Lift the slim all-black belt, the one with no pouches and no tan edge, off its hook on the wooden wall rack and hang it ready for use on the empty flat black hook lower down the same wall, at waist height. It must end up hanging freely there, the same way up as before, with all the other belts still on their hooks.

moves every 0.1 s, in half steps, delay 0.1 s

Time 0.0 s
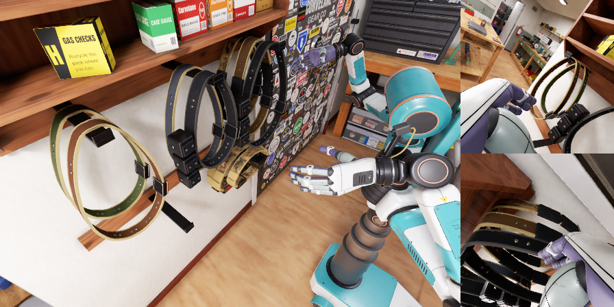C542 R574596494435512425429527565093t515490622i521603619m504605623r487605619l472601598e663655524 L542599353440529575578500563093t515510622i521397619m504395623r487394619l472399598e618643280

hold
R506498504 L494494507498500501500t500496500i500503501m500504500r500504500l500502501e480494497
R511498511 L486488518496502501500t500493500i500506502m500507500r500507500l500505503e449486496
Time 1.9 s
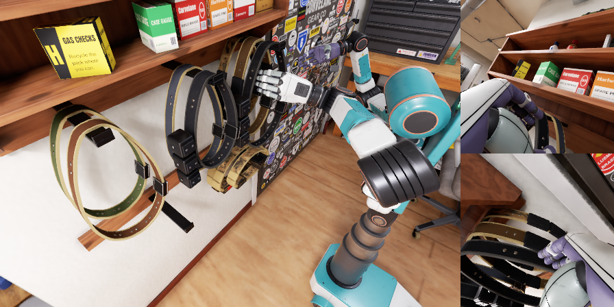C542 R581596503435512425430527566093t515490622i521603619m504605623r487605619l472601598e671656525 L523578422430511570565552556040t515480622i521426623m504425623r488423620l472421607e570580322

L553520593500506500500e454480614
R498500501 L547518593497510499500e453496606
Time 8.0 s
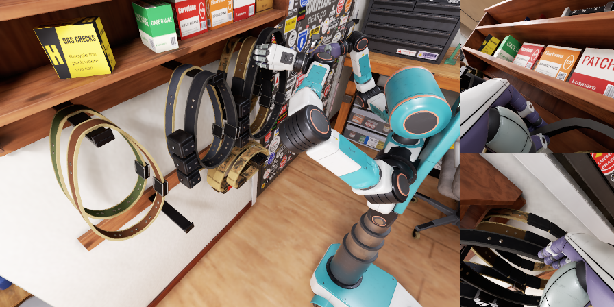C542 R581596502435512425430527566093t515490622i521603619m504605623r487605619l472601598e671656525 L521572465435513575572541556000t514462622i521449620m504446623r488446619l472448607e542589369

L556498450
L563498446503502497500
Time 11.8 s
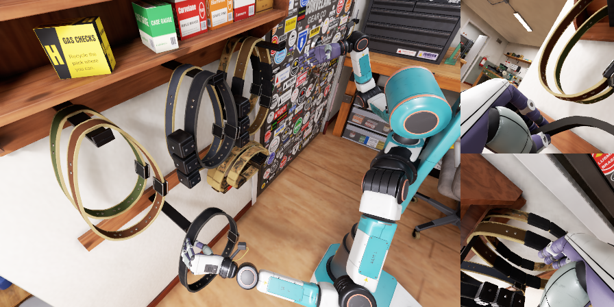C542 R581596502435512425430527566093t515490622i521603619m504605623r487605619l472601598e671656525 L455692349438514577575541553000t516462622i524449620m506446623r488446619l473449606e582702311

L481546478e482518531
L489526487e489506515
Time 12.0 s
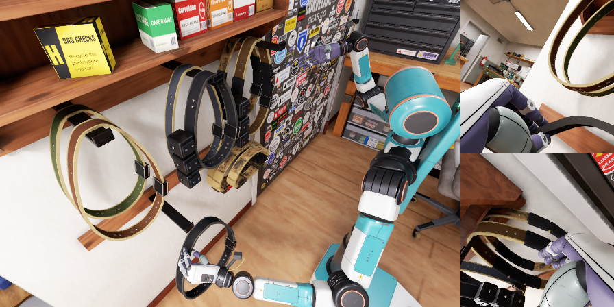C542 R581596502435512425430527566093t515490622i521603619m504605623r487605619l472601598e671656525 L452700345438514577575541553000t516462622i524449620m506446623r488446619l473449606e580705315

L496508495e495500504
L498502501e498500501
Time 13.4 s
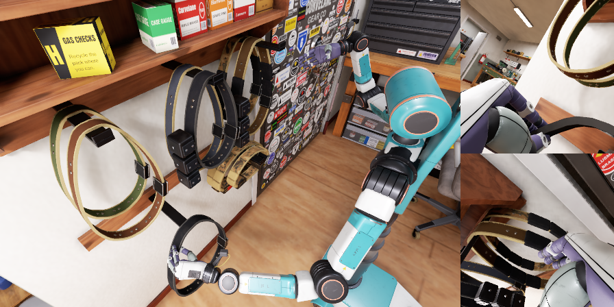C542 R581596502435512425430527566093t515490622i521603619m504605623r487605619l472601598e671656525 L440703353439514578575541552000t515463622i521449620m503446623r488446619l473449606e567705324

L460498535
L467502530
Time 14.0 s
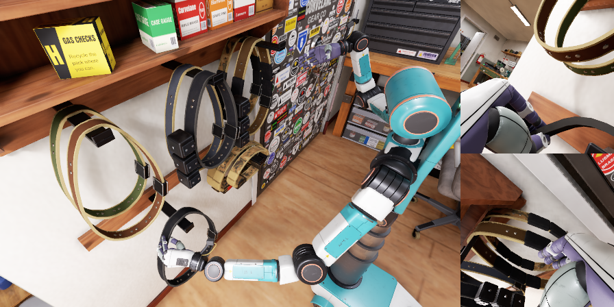C542 R581596502435512425430527566093t515490622i521603619m504605623r487605619l472601598e671656525 L429705363439514578575542552000t515462622i520449620m505446623r488446619l473449606e556703337

L501524504
L503518501
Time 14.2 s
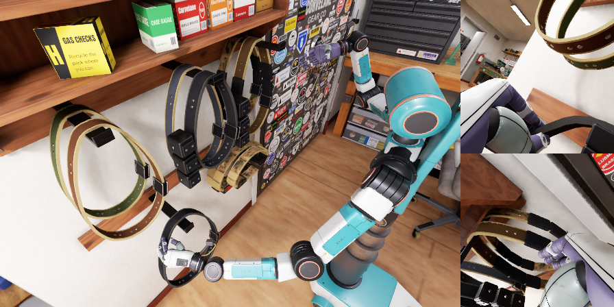C542 R581596502435512425430527566093t515490622i521603619m504605623r487605619l472601598e671656525 L428710364439514578575541552000t514462622i517448620m505446622r488447619l473449606e555703339

R503498497 L502508499
hold
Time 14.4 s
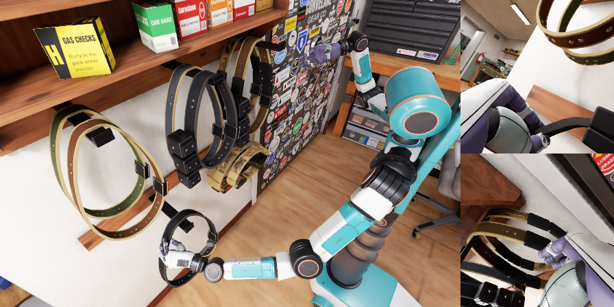C542 R582596502435512425430527566093t515490622i521603619m504605623r487605619l472601598e671656524 L428712364439514578575542551000t514463622i517449620m505446622r488446619l472449606e555704341

hold
L501500497
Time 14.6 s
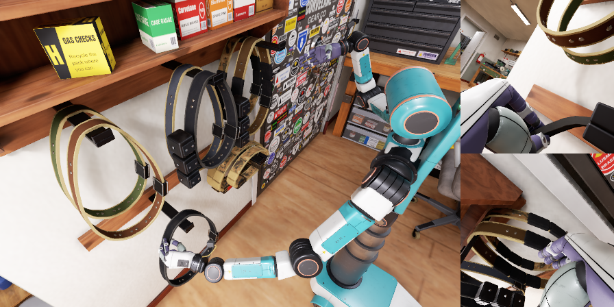C542 R582596502435512425430527566093t515490622i521603619m504605623r487605619l472601598e671656524 L428712365439514578575542552000t515463622i518449620m505446622r488447618l472449606e555704341

L501500497501500497500
Lt513460473m500511495l499501500
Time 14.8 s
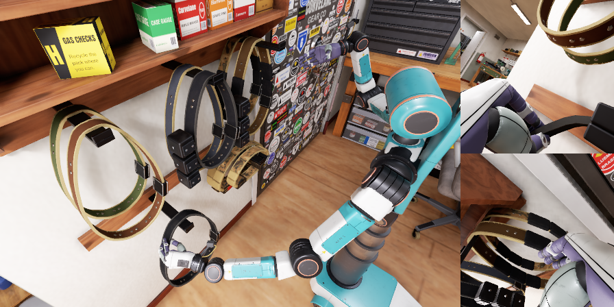C542 R581596502435512425430527566093t515490622i521603619m504605623r487605619l472601598e671656525 L428712364439514578575541552000t515462622i518449620m505446622r488447618l472449606e555704341

hold
L501500502500500500500t508478490i502507498m500505498r501503499
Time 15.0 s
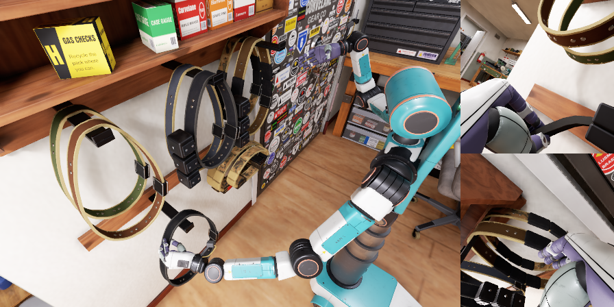C542 R581596502435512425430527566093t515490622i521603619m504605623r487605619l472601598e671656525 L428713364439515578575541552000t515462622i518449620m504446622r488447618l472449606e555703341

Lt501500500i500501500m501500500r500499500
Lt500501500i499500500m501499500l501499500
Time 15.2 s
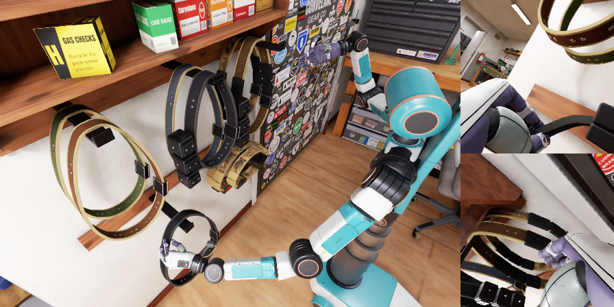C542 R581596502435512425430527566093t515490622i521603619m504605623r487605619l472601598e671656525 L428713364439515578575541552000t515463622i518448620m503446623r488447618l472450606e555704341

Li499499500l500498500
Lt501500499i499499500m501499499r500499500
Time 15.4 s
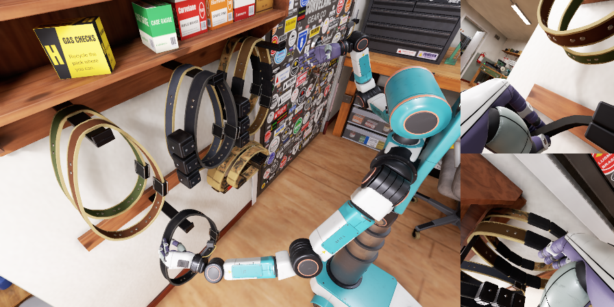C542 R581596502435512425430527566093t515490622i521603619m504605623r487605619l472601598e671656525 L428712364439514578575541552004t514465623i518448620m504445623r488446619l472450606e554704341

Li500499500m501499499r500498500l500498500
L500502500t501504499i499495501m501495499r500495500l500495501
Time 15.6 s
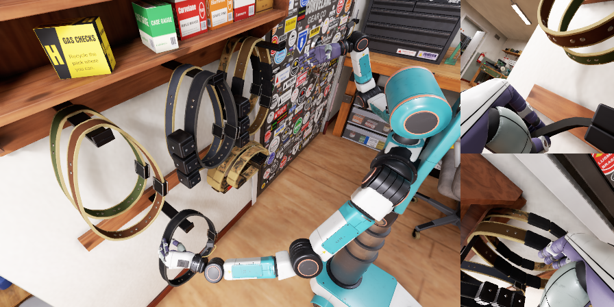C542 R582596502435512425430527566093t515490622i521603619m504605623r487605619l472601598e671656525 L428712364439514578575541552005t514465622i518447620m504444623r488445619l472448607e554703341

R500498500 Lt501507499i500488502m500491500r500491500l499489501
Lt500507500i501484502m499491501r500491501l500487501
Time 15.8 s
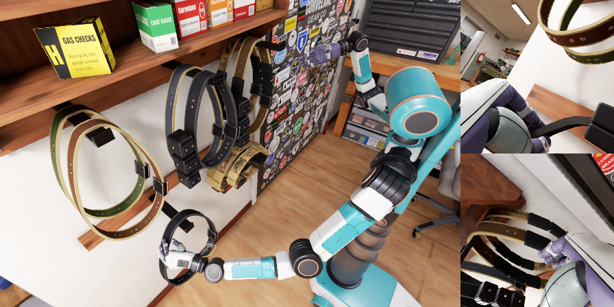C542 R581596502435512425430527566093t515490622i521603619m504605623r487605619l472601598e671656525 L428713364439514578575541552006t514465622i518446621m505444622r488444619l472448607e554703341

Lt500504500i503490501r500493501l500491500
Lt500501501i502497501l500493500
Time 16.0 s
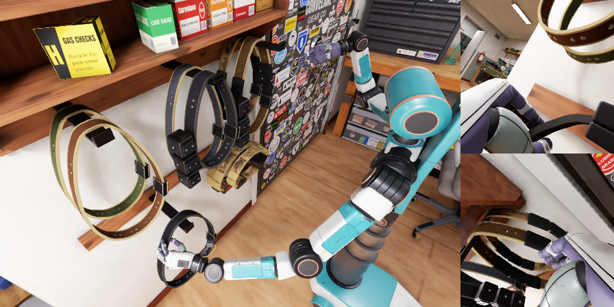C542 R581596502435512425430527566093t515490622i521603619m504605623r487605619l472601598e671656525 L428713364439515578575541552016t515469621i517440622m505438622r488439619l472441608e554703341

Li502502501r500498500l501496500
L507498495t500503500i501498500m500496499r500495500l501494500
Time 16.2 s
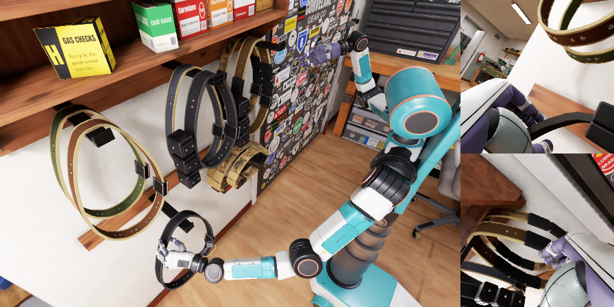C542 R581596502435512425430527566093t515490622i521603619m504605623r487605619l472601598e671656525 L428713364439515578575541552024t515472622i520432623m504434623r488434620l472435608e554703341

L515498488t500506500i501494500m500493500r500492500l501494500
L530498473t500509500i501490500m500490500r500490500l500492500
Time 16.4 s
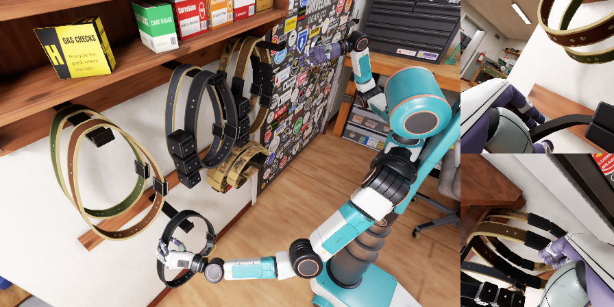C542 R581596502435512425430527566093t515490622i521603619m504605623r487605619l472601598e671656525 L429713364439515578575541552024t515472622i520433623m504433623r488433619l473431608e555704341

L549498455t500511500i501489499m500489500r500489500l500490499
L564498443t500511500i500489499m500490500r500490500l499489498
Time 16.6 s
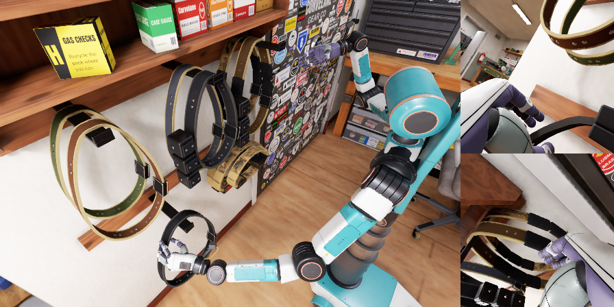C542 R581596502435512425430527566093t515490622i521603619m504605623r487605619l472601598e670656525 L432713361439515577575541552034t515477622i521428624m504428623r488427620l473427608e558705337

L568498444m500493500
L568498444i500496500
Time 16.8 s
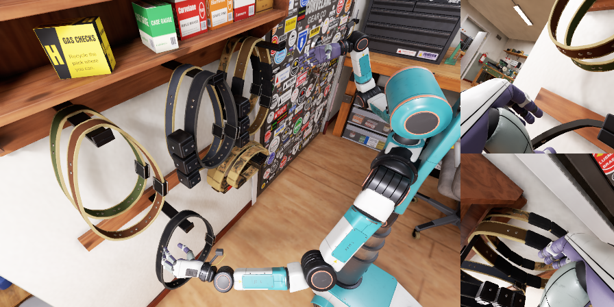C542 R581596502435512425430527566093t515490622i521603619m504605623r487605619l472601598e670656525 L438713355439515577575541552048t515483622i521421623m504421623r488420620l473420607e566707330

R502500499 L566500444e566510460
L555500453
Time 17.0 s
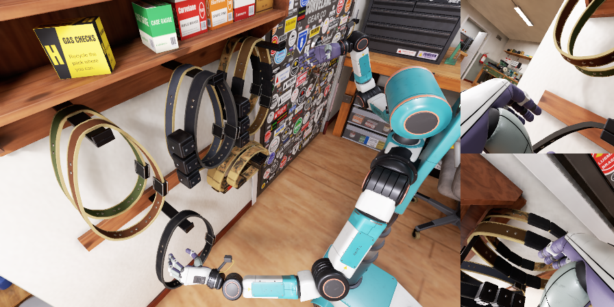C542 R581596502435512425430527566093t515490622i521603619m504605623r487605619l472601598e671656525 L446713349439515578575541552055t515487622i521418623m504418623r488417620l472416606e573708324

L536498467
L522498479
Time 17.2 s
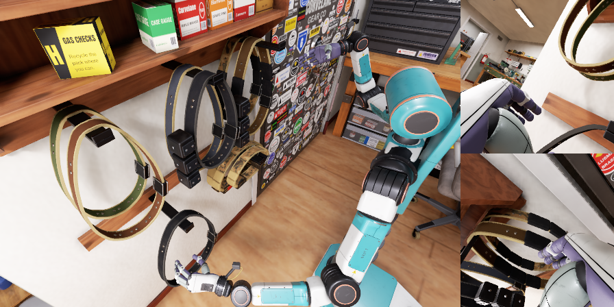C542 R582596502435512425430527566093t515490622i521603619m504605623r487605619l472601598e671656525 L452713344439515578575541552055t515488622i521417623m504418623r488417620l472416606e579709321

hold
hold
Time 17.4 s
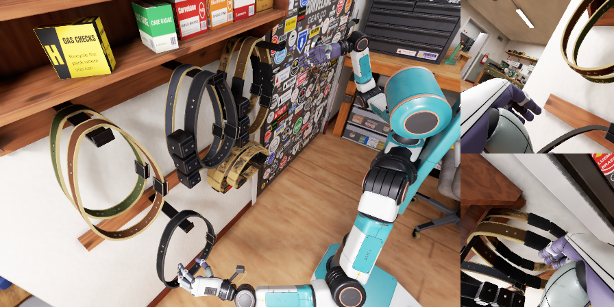C542 R581596502435512425430527566093t515490622i521603619m504605623r487605619l472601598e671656525 L455713341439515578575541552056t515488622i521417623m504418623r488417620l472416606e582709319

hold
L500500500
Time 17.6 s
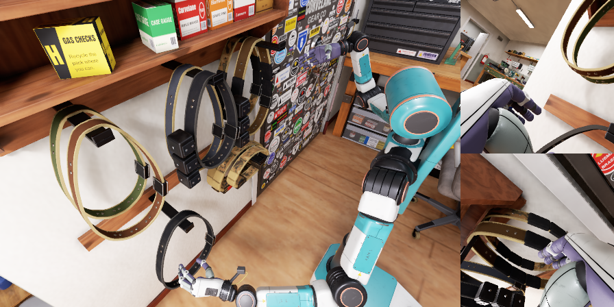C542 R581596502435512425430527566093t515490622i521603619m504605623r487605619l472601598e671656525 L455713341439515578575541552056t515488622i521417623m504418623r488417620l472416606e582709319

hold
hold
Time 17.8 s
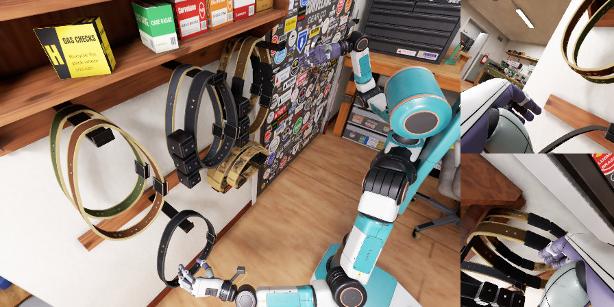C542 R581596502435512425430527566093t515490622i521603619m504605623r487605619l472601598e671656525 L455713341439515578575541552056t515488622i521417623m504418623r488417620l472416606e582709319

hold
hold
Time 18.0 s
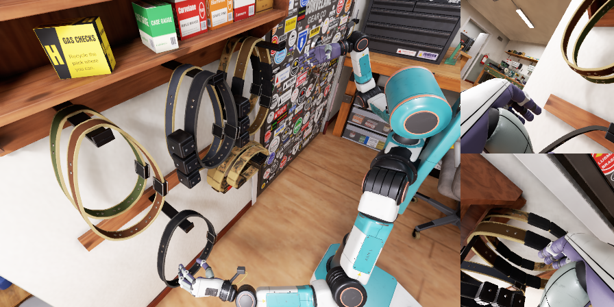C542 R581596502435512425430527566093t515490622i521603619m504605623r487605619l472601598e671656525 L455713341439515578575541552056t515488622i521417623m504418623r488417620l472416606e582709319

hold
hold
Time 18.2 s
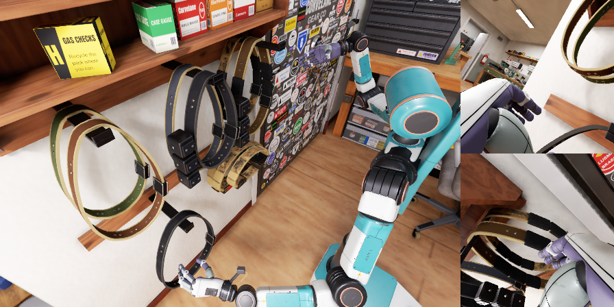C542 R581596502435512425430527566093t515490622i521603619m504605623r487605619l472601598e671656525 L455713341439515578575541552056t515488622i521417623m504418623r488417620l472416606e582709319

hold
R502498499
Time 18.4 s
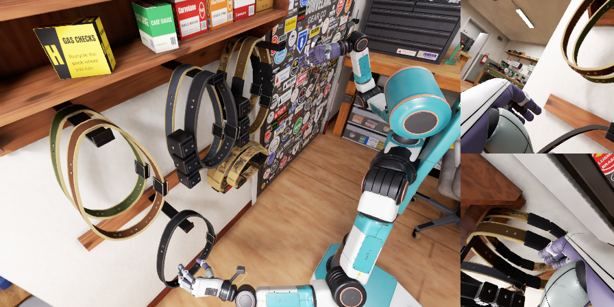C542 R581596502435512425430527566093t515490622i521603619m504605623r487605619l472601598e671656525 L455713341439515578575541552056t515488622i521417623m504418623r488417620l472416606e582709319

hold
hold
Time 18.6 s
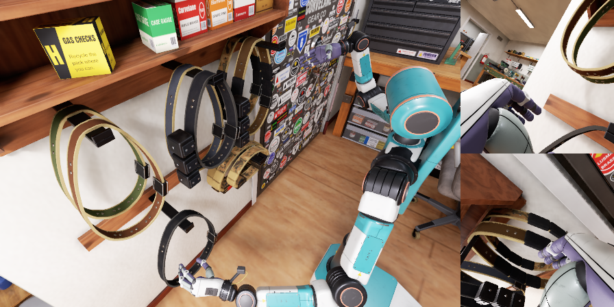C542 R582596502435512425430527566093t515490622i521603619m504605623r487605619l472601598e671656524 L455713341439514578575541552056t515488622i521417623m504418623r488417620l472416606e582709319

R499498498
hold
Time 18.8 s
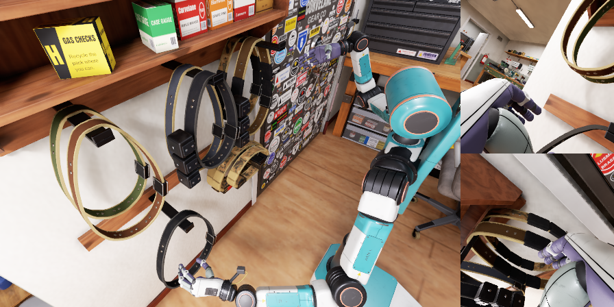C542 R582596502435512425430527566093t515490622i521603619m504605623r487605619l472601598e671656524 L455713341439515578575541552056t515488622i521417623m504418623r488417620l472416606e582709319

hold
hold
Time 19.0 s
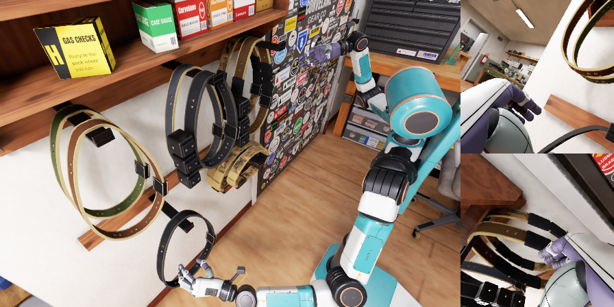C542 R581596502435512425430527566093t515490622i521603619m504605623r487605619l472601598e670656525 L455713341439515578575541552056t515488622i521417623m504418623r488417620l472416606e582709319

L501498502
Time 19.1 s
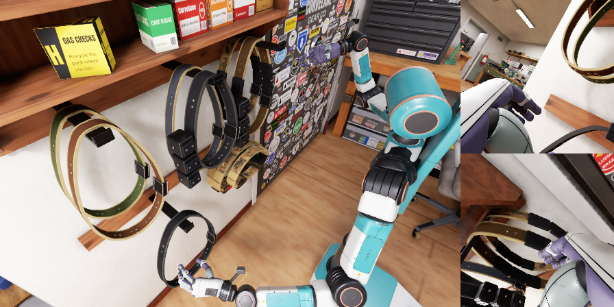C542 R581596502435512425430527566093t515490622i521603619m504605623r487605619l472601598e670656525 L455713341439515578575541552056t515488622i521417623m504418623r488417620l472416606e582709319

hold
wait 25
L500500500
done
